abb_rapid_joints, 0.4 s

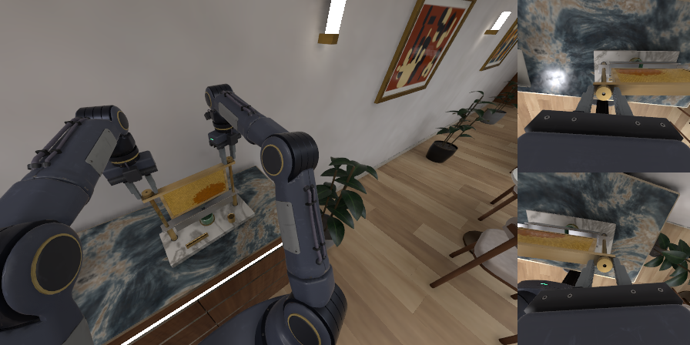R joints -15 36 -13 49 -13 97 163, 566 -232 300, -1 0 -100, 33 -94 0, 35. L joints -42 44 -34 52 3 95 -163, 537 55 300, 0 0 -100, 2 -100 0, 35. Torso joints 583. Base. Camera 46 -45 686, 65 -40 -65, -53 -85 0
T_ROB_R: MoveAbsJ [-14.7,36.5,-12.8,48.6,-12.7,97.2,163.4], vmax, fine, tool0;
T_ROB_R: g_MoveTo 34.7;
T_ROB_L: MoveAbsJ [-42.1,43.7,-33.7,52.0,3.1,94.7,-163.3], vmax, fine, tool0;
T_ROB_L: g_MoveTo 35.3;
Set_torso [583.0];
Set_base [0.0,0.0,0.0];

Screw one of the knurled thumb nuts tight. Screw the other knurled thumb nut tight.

T_ROB_R: MoveAbsJ [-13.0,36.1,-9.1,48.9,-14.9,97.1,142.1], vmax, fine, tool0;
T_ROB_L: MoveAbsJ [-43.6,44.4,-37.4,52.2,5.5,94.8,-142.3], vmax, fine, tool0;
